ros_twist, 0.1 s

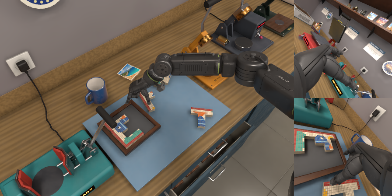R 632 -320 930, -5 17 -98, 94 33 1, 54, tips 13 -8 104, 13 83 106, 6 36 62, -8 33 56, -18 33 50. L 457 240 1162, 60 -80 -3, -80 -59 -8, 81, tips 13 10 103, 18 -89 104, 3 -89 105, -11 -90 102, -24 -88 86. Base. Camera 375 203 1700, 23 -57 -79, -93 -37 -1

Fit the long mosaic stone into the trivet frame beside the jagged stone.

right_twist: {linear: {x: -0.026, y: -0.091, z: -0.003}, angular: {x: -0.21, y: -0.11, z: 0.67}}
right_gripper: {position: 0.055}
right_thumb: {thumb_x: 0.000, thumb_y: 0.000, thumb_z: 0.000}
right_index: {index_x: 0.000, index_y: 0.000, index_z: 0.000}
right_middle: {middle_x: 0.000, middle_y: 0.000, middle_z: 0.000}
right_ring: {ring_x: 0.000, ring_y: 0.000, ring_z: 0.000}
right_little: {little_x: 0.000, little_y: 0.000, little_z: 0.000}
left_twist: {linear: {x: 0.000, y: 0.000, z: 0.000}, angular: {x: 0.00, y: 0.00, z: 0.00}}
left_gripper: {position: 0.081}
left_thumb: {thumb_x: 0.000, thumb_y: 0.000, thumb_z: 0.000}
left_index: {index_x: 0.000, index_y: 0.000, index_z: 0.000}
left_middle: {middle_x: 0.000, middle_y: 0.000, middle_z: 0.000}
left_ring: {ring_x: 0.000, ring_y: 0.000, ring_z: 0.000}
left_little: {little_x: 0.000, little_y: 0.000, little_z: 0.000}
cmd_vel: {linear: {x: 0.000, y: 0.000}, angular: {z: 0.00}}
